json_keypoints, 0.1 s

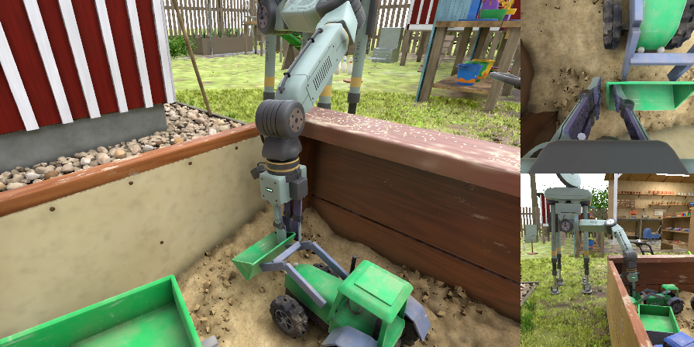R 678 443 206, 1 12 -99, 100 -1 0, 20. Camera 1067 748 602, -63 -62 -46, -70 71 0
{"arm": {"points": [677.7, 428.8, 325.0, 658.3, 443.3, 205.8, 698.3, 443.1, 206.0]}}

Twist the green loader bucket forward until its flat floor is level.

{"arm": {"points": [678.1, 436.1, 325.6, 658.5, 443.9, 205.8, 698.5, 443.6, 206.0]}}
